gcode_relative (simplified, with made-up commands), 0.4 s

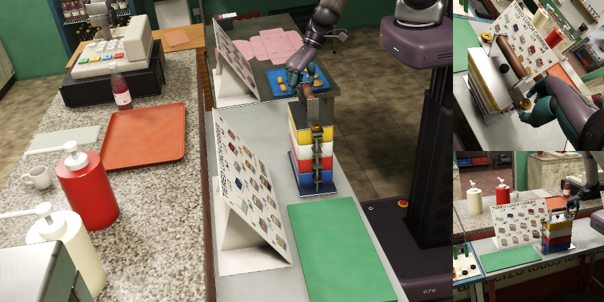R 440 71 249, 0 0 -100, 89 46 0, 21, tips 15 22 125, 15 72 125, 6 44 74, -10 40 66, -21 39 59. Base. Camera 688 1254 872, 1 -83 -56, -99 7 -13

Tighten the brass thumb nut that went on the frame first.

G91 G1 X0.0 Y0.3 Z-0.1 A0.4 B-0.1 C8.3 S13.2
M100 (thumb) -0.2 6.0 -0.1
M100 (index) 0.2 -4.0 0.7
